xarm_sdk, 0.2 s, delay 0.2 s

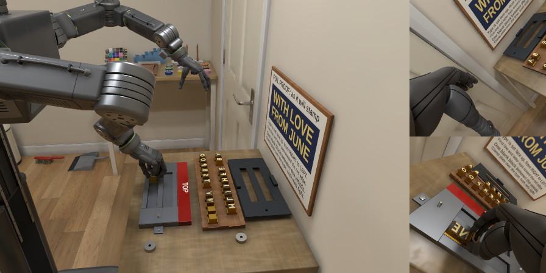R 383 -34 40, 0 0 -100, 100 -5 0, 15, tips 13 25 104, 20 52 105, 6 53 105, -9 35 47, -18 36 43. L 529 265 212, 0 0 -100, -97 26 0, 81, tips 13 10 103, 18 -89 104, 3 -90 105, -11 -90 102, -24 -88 86. Base. Camera 462 -766 555, 9 88 -47, 99 -11 0
right.set_servo_cartesian([382.5, -34.1, 40.0, -179.9, 0.0, 87.0])
right.set_gripper_position(157)
right.move_thumb(12.9, 25.0, 104.1)
right.move_index(20.2, 52.2, 105.2)
right.move_middle(5.8, 52.8, 105.0)
right.move_ring(-8.8, 35.4, 46.9)
right.move_little(-18.4, 35.6, 42.7)
left.set_servo_cartesian([529.1, 264.6, 212.4, 179.9, -0.2, -105.1])
left.set_gripper_position(850)
left.move_thumb(12.6, 10.3, 103.3)
left.move_index(17.7, -89.0, 104.3)
left.move_middle(3.3, -89.5, 105.2)
left.move_ring(-10.5, -90.1, 102.1)
left.move_little(-23.7, -87.9, 85.7)
base.move(0.0, 0.0, 0.0)

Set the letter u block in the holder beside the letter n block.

right.set_servo_cartesian([383.5, -32.2, 31.1, -180.0, -0.1, 87.0])
right.set_gripper_position(4)
right.move_thumb(14.7, 44.9, 97.0)
right.move_index(18.1, 41.5, 101.1)
right.move_middle(5.1, 43.7, 101.3)
right.move_ring(-8.6, 35.1, 47.1)
right.move_little(-18.1, 35.6, 42.6)
left.set_servo_cartesian([529.0, 264.2, 212.5, 179.9, -0.1, -105.1])
